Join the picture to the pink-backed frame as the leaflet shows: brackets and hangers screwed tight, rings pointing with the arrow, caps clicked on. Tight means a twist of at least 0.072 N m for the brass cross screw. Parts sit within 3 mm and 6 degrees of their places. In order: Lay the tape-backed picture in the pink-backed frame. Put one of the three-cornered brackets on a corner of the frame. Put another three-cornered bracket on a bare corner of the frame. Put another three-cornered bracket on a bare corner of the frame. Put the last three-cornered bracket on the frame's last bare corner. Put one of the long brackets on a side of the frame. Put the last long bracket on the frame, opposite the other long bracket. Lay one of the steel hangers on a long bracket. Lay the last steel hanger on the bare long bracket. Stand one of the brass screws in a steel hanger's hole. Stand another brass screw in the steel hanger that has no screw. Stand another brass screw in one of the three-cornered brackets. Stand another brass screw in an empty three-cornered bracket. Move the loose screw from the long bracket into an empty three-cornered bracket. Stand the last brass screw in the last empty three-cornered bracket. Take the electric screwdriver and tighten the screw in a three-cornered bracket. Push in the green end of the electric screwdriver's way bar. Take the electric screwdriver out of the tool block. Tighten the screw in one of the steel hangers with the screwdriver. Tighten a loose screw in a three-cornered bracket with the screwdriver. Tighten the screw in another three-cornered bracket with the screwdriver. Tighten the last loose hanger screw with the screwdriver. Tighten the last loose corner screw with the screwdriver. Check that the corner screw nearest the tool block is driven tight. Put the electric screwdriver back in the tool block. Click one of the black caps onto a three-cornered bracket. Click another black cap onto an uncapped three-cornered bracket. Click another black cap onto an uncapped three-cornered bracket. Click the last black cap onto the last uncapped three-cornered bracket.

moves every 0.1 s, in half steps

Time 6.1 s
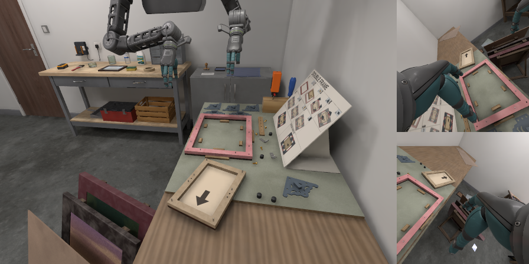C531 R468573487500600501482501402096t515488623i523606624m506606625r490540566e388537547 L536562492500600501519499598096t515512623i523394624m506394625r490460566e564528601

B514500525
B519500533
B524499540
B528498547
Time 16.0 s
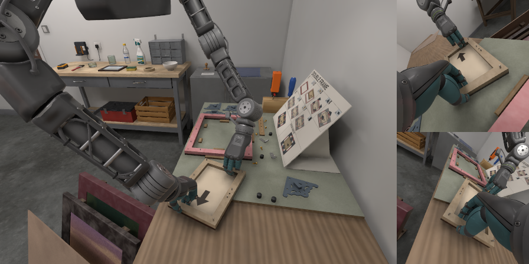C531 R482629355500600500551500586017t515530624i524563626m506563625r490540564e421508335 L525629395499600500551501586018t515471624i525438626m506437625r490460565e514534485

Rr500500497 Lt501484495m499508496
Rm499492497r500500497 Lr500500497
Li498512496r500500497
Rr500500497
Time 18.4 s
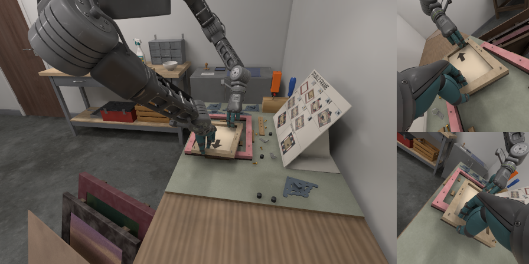C531 R501618414500600500530500595017t515531624i524562626m506563625r490542556e451507340 L533617463500600500529500596017t515470624i524438626m506438625r490458556e518527556

R528498587500490500500e567514543 L514498604500490500500
R528500587500490500500e562516547 L515500602500490500500
R528502584500490500500e557518551 L515502599501490498500
R523508573499490502500 L512508586503492499500
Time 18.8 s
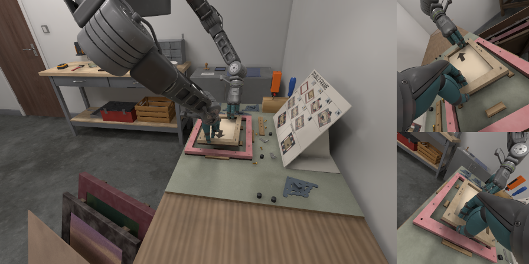C531 R507618431500600501523499597017t515531624i524562626m506563625r490542556e464511350 L536617483500600500522500598017t515470624i524438626m506438625r490458556e516517570

R516518554499492502500 L509516564502494501500
R509524530 L506524538500496500500
R502528511 L502528518t500484495m500507498r500499500
R500522500 L503522507
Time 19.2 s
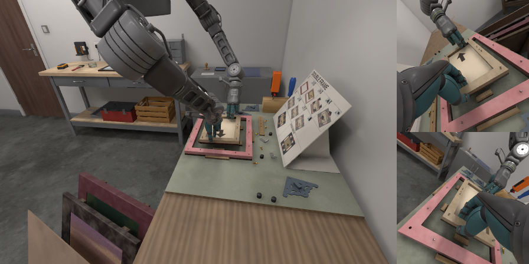C531 R509623437499600500521500598017t515531624i524562626m506563625r490542556e468515357 L536622489499600500520500598017t515470624i524438626m506438625r490457556e515515572

R499512497
L504502501
hold
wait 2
R499502497 L503500502
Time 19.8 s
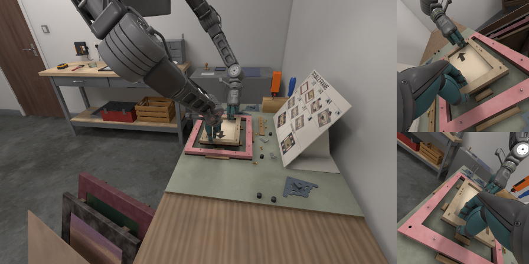C531 R509624438500600500521500598017t515531624i524562626m506563625r490542556e467516358 L536623489499600500520500598017t515470624i524438626m506438625r490457556e514516572

R499504497 L503504502502500501500
R499506497501500503500 L504506501
R501508496 L504508501501500503500
R501510496501500503500 L504510501
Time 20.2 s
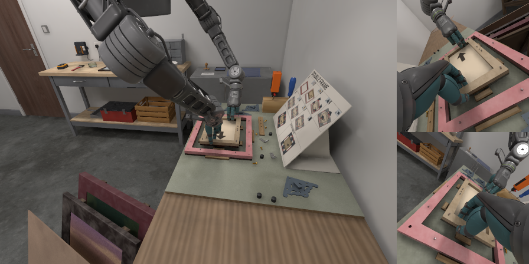C531 R509625437499600501521499598017t515531624i524562626m506563625r490542556e467518359 L536624489498600500520500598017t515470624i524438626m506438625r490457556e514517571

R499510497 L503512502
R499512497 L503510502
R499512497499500502500 L503510502502500501500
R499512497 L503510502
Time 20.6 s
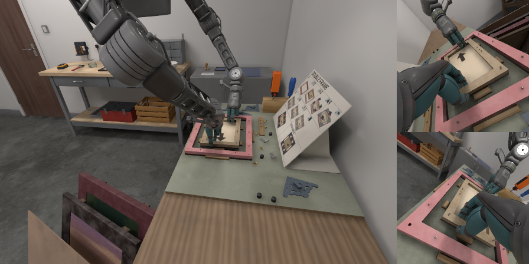C531 R509627437498600501521499598017t515531624i524562626m506563625r490542556e466519360 L536627489497600500519500598017t515470624i524438626m506438625r490457556e514519570

R499510497 L503510502
R500498500 L500500500500500500500
R501496498 L503500502
hold
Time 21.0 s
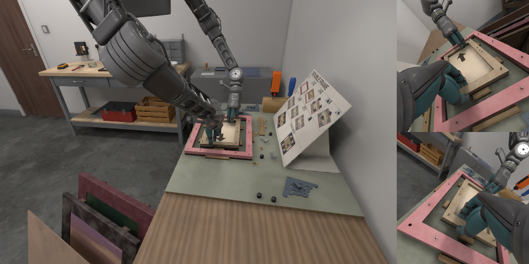C531 R509628437497600501521500598017t515530624i524562626m506563625r490542556e466520361 L536627489497600500519501598017t515470624i524438626m506438625r490457556e514519569

hold
L504498501
hold
R499498497
R499496497 L503496502501500498500
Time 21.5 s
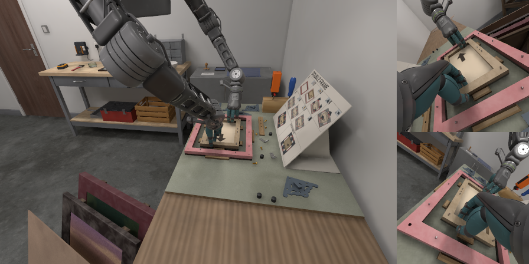C531 R509628437497600501521500598017t515530624i524562626m506563625r490542556e466520361 L536627489497600500519501598017t515470624i524438626m506438625r490457556e514519569

R499492497 L505492503
R499490497 L505488503
R499490497 L503488502
R499494497 L503492502
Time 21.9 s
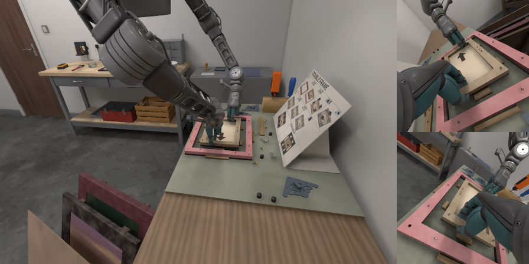C531 R509626438497600501521499598017t515531624i524562626m506563625r490542556e466519360 L537626489497600500519500598017t515470624i524438626m506438625r490457556e514518570

hold
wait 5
L502500501
R498504496499498502500 L502502501
R498506496 L502506501
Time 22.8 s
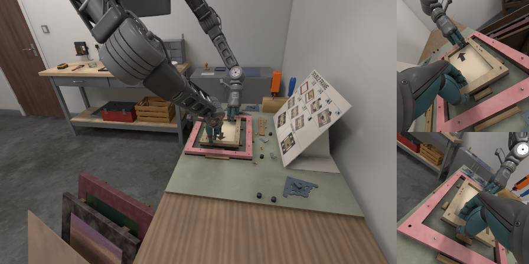C531 R509626437497600501521500598017t515531624i524562626m506563625r490542556e466519360 L537626489497600500519500598017t515470624i524438626m506438625r490457556e514518570

R498508496 L501508503
R499510497 L502508504
R499510497t501515496m500492496r500501500 L503510502
R499510497 L503508502
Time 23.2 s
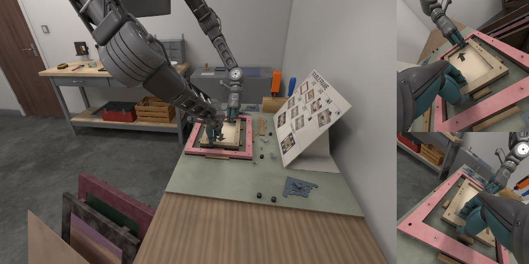C531 R509628437497600501520500598017t515531624i524562626m506563625r490542556e466520361 L536627489497600500519500598017t515470624i524438626m506438625r490457556e514519569

R498508496 L503508502
R497506498
L503502502
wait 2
R500500500500500500500 L500500500500500500500
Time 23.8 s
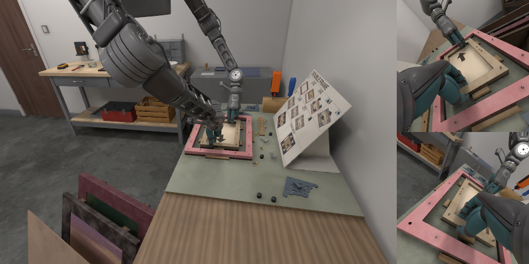C531 R509629437497600501521500598017t515530624i524562626m506563625r490543556e466521361 L536629489497600500519500598017t515470624i524438626m506438625r490457556e513520569

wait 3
Rt501511497i498491498m500495498 Lt501489497i498509497m500505498
Rt500503499i499498499m500498499 Lt500497499i499503499m500501499
Rt500499500i500501500m500501500 Lt500501500i500499500m500499500
Rt500497500i500503500m500503500 Lt500503500i500496500m500497500
Rt500495500i500506500m500505500 Lt500505500i500494500m500495500
Rt500492500i500510499m500508500r500498505 Lt500509500i500489499m500491500r500502504
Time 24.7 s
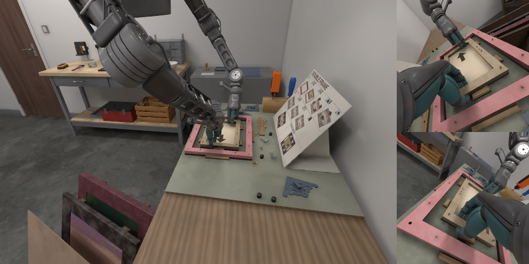C531 R509629437497600501520500598026t515526624i524567626m506567625r490543556e466521361 L536629489497600500519500598026t515475624i524433626m506433625r490457556e513520569

Rt500495500i500507499m500505500r500497506 Lt500504500i500493499m500494500r500503506
Ri500503499r500497507 Lr500503507
Ri500499500r500499505 Li500501500r500501506
Rr500500504
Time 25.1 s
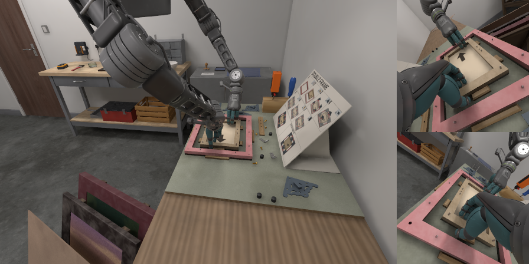C531 R509629437497600501520500598034t515522624i524572625m506571625r490540564e466521361 L536629489497600500519500598034t515478624i524428625m506429625r490460564e513520569

hold
Lr500500501
R500496500 L500498500
R498486499 L502486501
R497470493 L504474508500502500500
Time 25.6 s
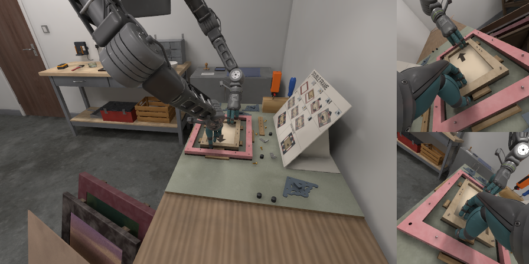C531 R509627437497600501520500598034t515522624i524571625m506571625r490540566e466520361 L536628489497600500519500598034t515478624i524429625m506429625r490460566e514519569

R497448483500502500500 L508466520500508500500
R494430469500506500500 L509464533500514500500
R489418452500512500500e484434431 L512468549500524500500
R484414438500516500500 L515476563501532498500
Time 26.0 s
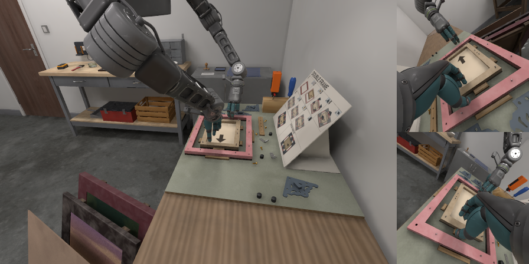C531 R507614431497600501525500597034t515522624i524571625m506571625r490540566e464510350 L538620496498600501529500596034t515478624i524429625m506429625r490460566e515513574

R482412430500518500500 L517484572501536498500
R480416426500520500500 L517492574500538500500
R478418422500520500500 L519496576500538500500
R480420419500520500500 L519500576500538500500
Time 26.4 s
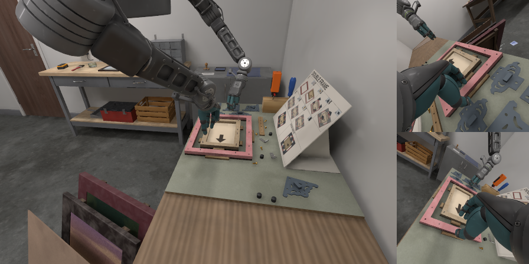C531 R503596416498600501538500593034t515522624i524571625m506571625r490540566e451497335 L542618511499600501553500585034t515478624i524429625m506429625r490460566e516508577

R479420418500522500500e416436453 L519502576500538500500
R479422418500522500500 L520504574500536500500
R480424416500520500500 L518508573501536498500
R480424416499520502500 L515514571501536498500
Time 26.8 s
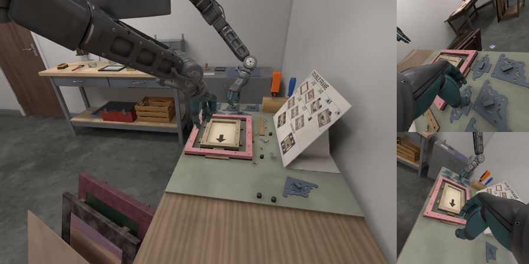C531 R499580399499600501552499586034t515522624i524571625m506571625r490540566e432484327 L546619526500600500574500568034t515478624i524429625m506429625r490460566e518507576

R480424416499522502500 L514520561500530500500
R478424415500522500500 L513520545502522501500
R478426415500520500500 L506514523
R478426415498520499500
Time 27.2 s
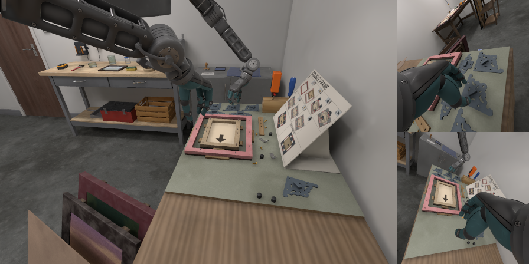C531 R495564381499600501564499577034t515522624i524571625m506571625r490540566e410475326 L548622536499600500584500555034t515478624i524429625m506429625r490460566e519510574

R478428415497520501500
R476426414499522502500
R479426413500522500500
R479428413500522500500
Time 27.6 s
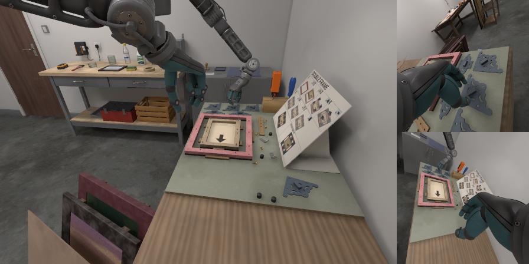C531 R490548364500600501575500566034t515522624i524571625m506571625r490540566e391470331 L548623536500600501584500555034t515478624i524429625m506429625r490460566e519510574

R479428413500520500500
R477428412500520500500
R477428412499520502500e455502530
R480430416499518502500
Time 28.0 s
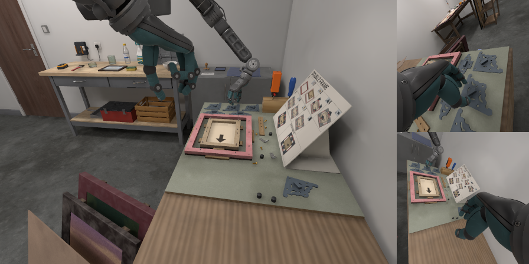C531 R485533345500600500584500554034t515522624i524571625m506571625r490540566e379468338 L548623536500600501584500555034t515478624i524429625m506429625r490460566e519510574

R483440428500514500500
R485456444500510500500
R491474467
hold
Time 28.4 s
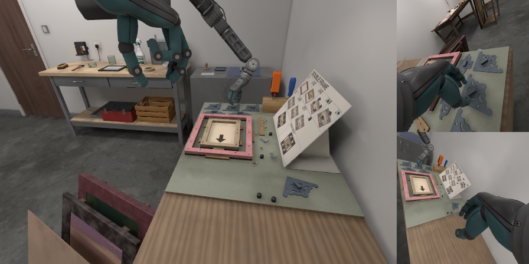C531 R482523334500600501588500547034t515522624i524571625m506571625r490540566e376469340 L548623536500600501584500555034t515478624i524429625m506429625r490460566e519510574

hold
hold
hold
L497510505t500496500i500504500m500505500
L493520507498500499500i499503499m500502499
